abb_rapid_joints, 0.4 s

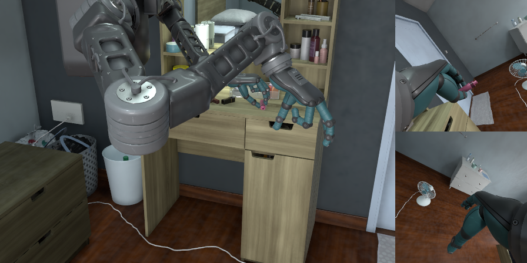R joints 45 65 -46 132 40 -102 85, 466 -299 1034, 0 0 -100, 83 -56 0, 96, tips 15 -12 123, 23 106 124, 6 106 125, -10 40 66. L joints -4 80 -49 134 139 55 -73, 418 289 888, 54 0 -84, -84 2 -54, 10, tips 15 -34 125, 24 -59 125, 6 -59 125, -10 -43 56. Torso joints 378. Base. Camera 317 -1198 1417, -7 92 -40, 100 8 0
T_ROB_R: MoveAbsJ [45.4,64.5,-46.2,132.1,40.2,-102.4,84.5], vmax, fine, tool0;
T_ROB_R: g_MoveTo 96.0;
T_ROB_R: Set_thumb [15.0,-12.3,123.0];
T_ROB_R: Set_index [23.2,105.5,124.3];
T_ROB_R: Set_middle [6.1,106.3,125.3];
T_ROB_R: Set_ring [-10.1,40.4,66.2];
T_ROB_L: MoveAbsJ [-3.7,79.6,-48.7,134.2,139.1,54.8,-72.6], vmax, fine, tool0;
T_ROB_L: g_MoveTo 9.8;
T_ROB_L: Set_thumb [15.2,-34.3,124.5];
T_ROB_L: Set_index [23.8,-59.1,125.5];
T_ROB_L: Set_middle [5.9,-58.9,125.3];
T_ROB_L: Set_ring [-9.9,-43.3,55.7];
Set_torso [378.0];
Set_base [0.0,0.0,0.0];

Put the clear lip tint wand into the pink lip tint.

T_ROB_R: MoveAbsJ [45.5,64.4,-46.2,132.1,40.1,-102.5,84.5], vmax, fine, tool0;
T_ROB_R: Set_thumb [14.9,-12.0,123.1];
T_ROB_R: Set_index [23.1,105.6,124.3];
T_ROB_R: Set_middle [5.9,106.3,125.3];
T_ROB_R: Set_ring [-10.2,39.9,66.5];
T_ROB_L: MoveAbsJ [-3.6,79.6,-48.6,134.2,139.1,54.7,-72.6], vmax, fine, tool0;
T_ROB_L: g_MoveTo 0.0;
T_ROB_L: Set_thumb [17.5,-59.5,114.7];
T_ROB_L: Set_index [21.4,-46.1,120.5];
T_ROB_L: Set_middle [5.5,-47.5,120.3];
T_ROB_L: Set_ring [-9.9,-43.3,55.8];
Set_base [2.2,4.5,5.6];
